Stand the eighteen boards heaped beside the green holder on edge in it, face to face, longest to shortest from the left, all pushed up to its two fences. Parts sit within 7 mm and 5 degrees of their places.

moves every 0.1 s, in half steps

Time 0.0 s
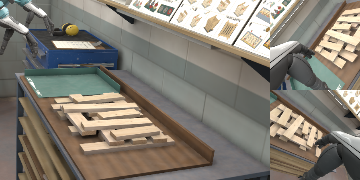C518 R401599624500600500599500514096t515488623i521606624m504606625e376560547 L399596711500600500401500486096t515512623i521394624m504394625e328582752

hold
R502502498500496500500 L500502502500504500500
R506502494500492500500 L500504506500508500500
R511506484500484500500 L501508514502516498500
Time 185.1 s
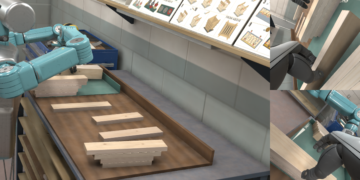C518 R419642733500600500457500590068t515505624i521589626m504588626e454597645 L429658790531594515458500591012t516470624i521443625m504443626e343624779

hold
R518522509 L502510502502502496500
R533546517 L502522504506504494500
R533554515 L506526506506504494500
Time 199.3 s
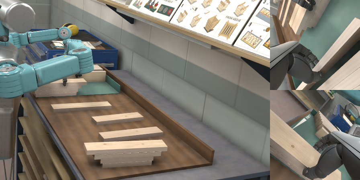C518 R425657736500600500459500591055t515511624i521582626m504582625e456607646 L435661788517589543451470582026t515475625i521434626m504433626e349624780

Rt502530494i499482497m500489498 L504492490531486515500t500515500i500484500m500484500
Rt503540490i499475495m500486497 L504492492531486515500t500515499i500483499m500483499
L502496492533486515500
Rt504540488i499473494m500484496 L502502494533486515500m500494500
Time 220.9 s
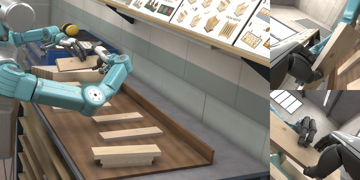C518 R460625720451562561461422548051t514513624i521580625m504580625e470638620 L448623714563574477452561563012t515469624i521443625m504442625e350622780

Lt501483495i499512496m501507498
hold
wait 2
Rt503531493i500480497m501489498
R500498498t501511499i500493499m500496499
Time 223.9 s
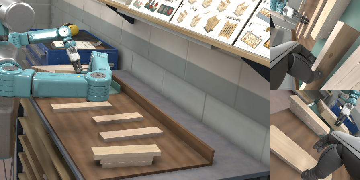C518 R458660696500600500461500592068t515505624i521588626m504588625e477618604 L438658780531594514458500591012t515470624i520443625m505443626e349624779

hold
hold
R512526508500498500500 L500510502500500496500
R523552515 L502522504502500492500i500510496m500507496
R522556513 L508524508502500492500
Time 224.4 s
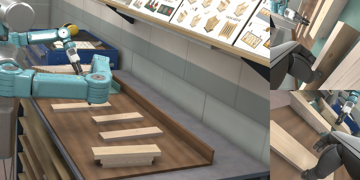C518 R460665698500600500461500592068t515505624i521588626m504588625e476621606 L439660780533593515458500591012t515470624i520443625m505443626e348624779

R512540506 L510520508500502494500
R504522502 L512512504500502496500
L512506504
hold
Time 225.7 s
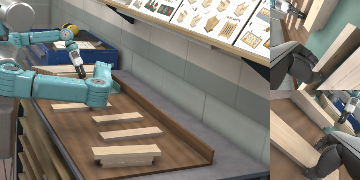C518 R462671699500600500460500592056t515511624i521582626m504582626e476625607 L441661782524590537451478584018t516473625i521440625m504440625e351624779

Rt501500500i501500500m500499500 L504494490531484517500t500510500i500487500m500487500
Rt501514499i500491499m500494499 L506494490531484517500t500513500i500483500m500484500
Rt502529495i500482497m500489498 L504494492531486517500t500516500i500481500m500482500
Rt503540489i499474494m500486496 L504496492533486517500i500486500m500486500
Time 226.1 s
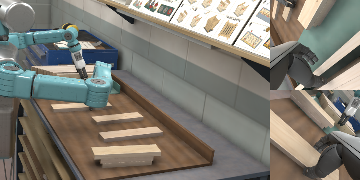C518 R462671699500600500460500592052t515513624i521580625m504581625e476625607 L442660781508580559447453570053t515489625i521420626m504420626e358622779

L504502494533486517500t500506500
R500496500t503540489i499473494m500484497 L502508498531486517500
R500488502e502488500 L500512500529486517500
R500462504504498502500e502480498 L498514502524490513500
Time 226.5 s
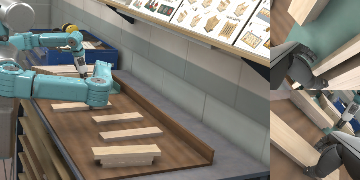C518 R462669699500600500460500592051t515513625i520580625m503580625e476624607 L441661781492565576448433552062t515492625i521415626m504415625e367622778

R500434506510496506500e502480494 L496510504516494509500
R502424510520494513500e502492490 L494506506508496506500
R503430516525492517500 L494506510
R505440518529490519500 L495506518
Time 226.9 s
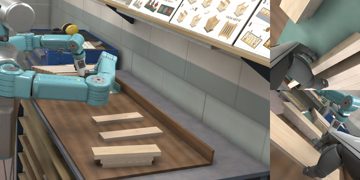C518 R462654702490598515456482588051t515513625i520579625m503580625e477622605 L440662783488560579449428547062t515492625i521415626m504415625e369622777

R503446520531490519500 L495502526
R503448520533490519500 L495500528
R503450522533490519500 L495500526
R503450522531490521500 L495502522
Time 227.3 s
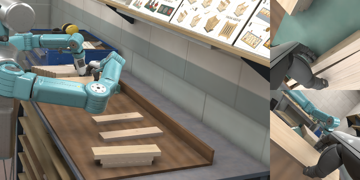C518 R462643707475590536454456577051t515513625i520579625m503580625e476629605 L439662789488561579449428547062t515492625i521415626m504415625e367622778

R503450522531490521500 L495502518
R503450520533490519500 L498500512
R503452520533490519500e489526526
R503454522531490519500e487522530
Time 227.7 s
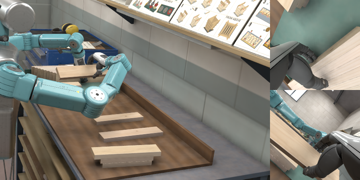C518 R462632712459574554457433560051t515513625i520579625m503580625e474635610 L439662790488561579449428547063t515492625i521414626m504414625e366622778

R501458522529490519500e487520534
R501468516521492515500e489516528
R502480510514496509500
R500490506 Lm499501500
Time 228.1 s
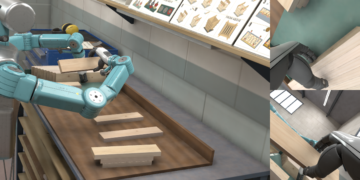C518 R462625716451562561461421548051t515513625i520579625m503580625e472639616 L439662791488561579449428547063t515492625i521414626m504414625e366623778

hold
Li499501500m499502500
hold
Lm500502500
L498492492498500500500t500496500i500499500m501500500
L497474474494500496500t500490500
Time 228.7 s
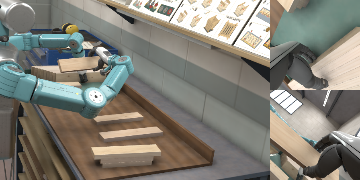C518 R462625716451562561461421548051t515513625i520579625m503580626e472639616 L439662790488561578449429548062t515492625i521414625m504414625e366622778

L493462460488500492500t500490500i501500500
L486460455481502485500t500501500i500502500m500502500e472482505
L479462459473502481500t500497499i500507500m500506500
L473464461469502479500t500497500i500504500m500505500
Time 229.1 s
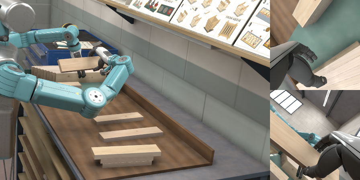C518 R462625716451562561461421548051t515513625i520579625m503580625e471639616 L436654781495572569443441557054t515486625i521416626m504416625e360619779

L471466461469502477500t500497500i500505500m500505500
L471466459469502477500t500497500i500505500m500505500
L473466459469502479500m500505500
Rt502540488m501485496 L478466457469504479500t500501500i500502500m500502500
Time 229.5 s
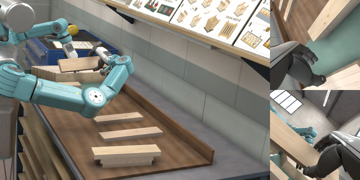C518 R462625716451562561461421548051t515513625i520579625m503580625e471639616 L431647772509585552436465569043t515481625i521423626m504423625e348618780

L484466453469504477500t500494499i500504499m500502499
L488464450469502477500t500499500i500502500m500502500
L496462446467502477500t500495499i500504499
L506460440467504479500t500502500i500500501
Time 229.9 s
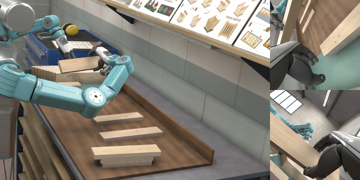C518 R462625716451562561461421548051t514513624i521579625m504580625e471639616 L429640760525592531434493575038t516479624i521426625m504425625e338617778

L514458434469504479500
L521454431469502477500i500499500
L527454427469502477500
L531452425469504477500
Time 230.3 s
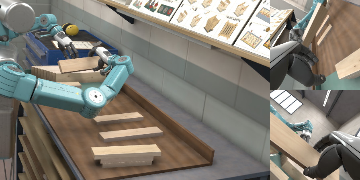C518 R462625716451562561461421548051t514513624i521579625m504580625e471639616 L433630744541591509437521574039t515480624i521426625m504426625e337617778

L535452423469504477500
L535452421469502477500e528498503
L533454423469502477500e526498503
L531456425471504477500
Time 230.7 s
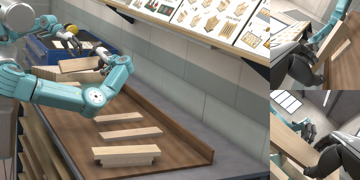C518 R462625716451562561461421548051t514513624i521579625m504580625e471639616 L441619727555583489444547568040t515480624i521426625m504426625e343617779

L524466439475504481500
Rt505540488 L518476459482502487500
L509486476490500494500
hold
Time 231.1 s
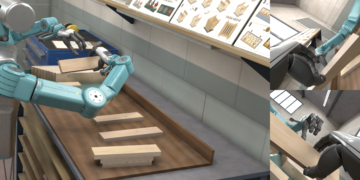C518 R462625716451562561461421548051t514513624i521579625m504580625e471639616 L445613717562575477450561561040t515480624i521426625m504426625e348618780

hold
L500500500
hold
L500502498t500498500i500502500m500503500
L504510494t500495500i500504500m500505500
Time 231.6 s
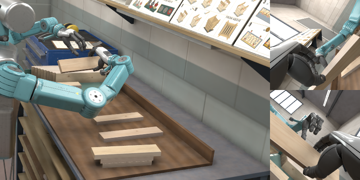C518 R462625716451562561461421548051t515513624i521579625m504580625e471639616 L446613716563574477450561561038t515479624i521427625m505427625e348618780

L508520490500502498500m500505500
L517534481t500496500i500504500m500505500
L521542475502502498500t500497500i500504500m500505500
L517538477t500497500i500504500m500505500
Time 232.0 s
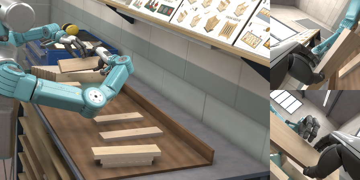C518 R462625716451562561461421548051t515513624i521579625m504580625e471639616 L449621712563574476451561562027t516475624i521432625m505434625e352621780

L511526484t500497500i500504500m500505500
Lt499497500i500504500m500505500
L502504498t499496500i500504500m500505500
L500500500t500496500i500504500m500505500
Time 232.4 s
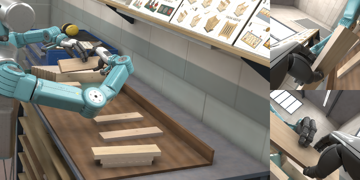C518 R462625716451562561461421548051t515513624i521579625m504580625e471639616 L450623711563574477451561562018t515471624i521437625m505440626e354622780

Lt500496500i500504500m500505500
Lt500501500i500504500m500501499
Li500504500
Li500504500
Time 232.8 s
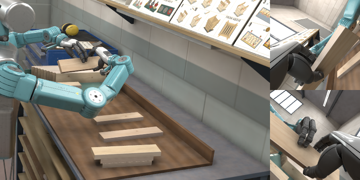C518 R462625716451562561461421548051t515513624i521579625m504580625e471639616 L450623711563574477451561562016t515472624i521441625m505441625e354622780

Li500504500
Lt501496499i500501499
Rt502521496i500487498m500492498 Lt501489497i500504498m500502499
R502498498t500501500i500499500m500499500 Lt502483495i500508496m500504498
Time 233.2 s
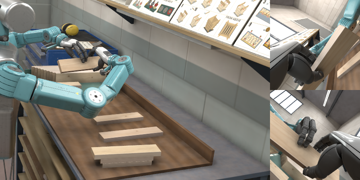C518 R462625716451562561461421548052t515512624i521579625m504580625e471639616 L450623711563574477451561562013t515470624i521442625m505441625e354622780

Rt500499500i500501500m500501500 Lt501483495i499510496m500505498
R502498498t499499500i500502500m500502500
R513492486t499499500i500502500m500503500
R529482465496500498500t500499500i500503500m500503500
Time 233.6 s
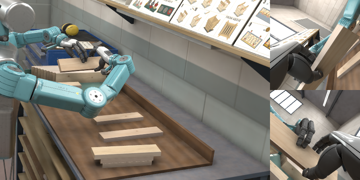C518 R464624714451562561461422548058t515509624i521582625m504582625e472638615 L450623711563574477451561562012t515469624i520442625m504441625e354622780

R546484442490502494500t500493500i500508500m500508500 L500496502502500500500m500505498
R557500424484504489500t500494500 L500488508
R559520414480506487500t500496500i500504500m500504500e516478433 L499494526506502504500
R555536414477506485500t501500500e513480430 L494512552514506509500
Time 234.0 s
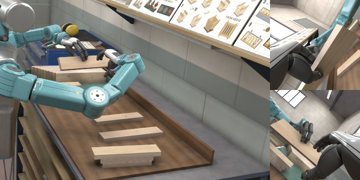C518 R476626697458572555457431559070t515504624i521589625m504589625e475634605 L450623715561576479451558565012t515469624i520442625m504441625e353621780

R551542416475506485500t500501500e508482436 L491528574518508513500
R551544416475506485500t500501500e506484442 L489540588521508515500
R551544416475506483500 L488548596523510515500
R551544416475506483500 L488552598525510515500
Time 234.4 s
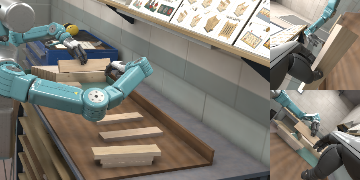C518 R487636679470586542453448572069t515505624i521589625m504589625e476631591 L447632734552584487451542576012t515469624i520442625m504441625e348622780

R551542416475506485500 L488550598525510515500
R551544416475506485500 L488550598525510517500e500496500
R551546418473506483500 L488552600525510517500
R553546418473506483500 L488552600527508517500
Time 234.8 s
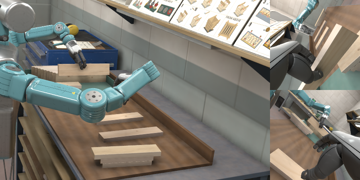C518 R499645660482595526452469582069t515505624i521589625m504589625e476628582 L444643755542591499453522586012t515469624i520442625m504441625e347622779

R553544418475508483500e495484464 L488552596525508517500
R551544416475508483500e495484466 L491552594525508515500
R549544418475506485500e495488474 L491550578522508513500
R547544422477506485500 L494548556516504511500
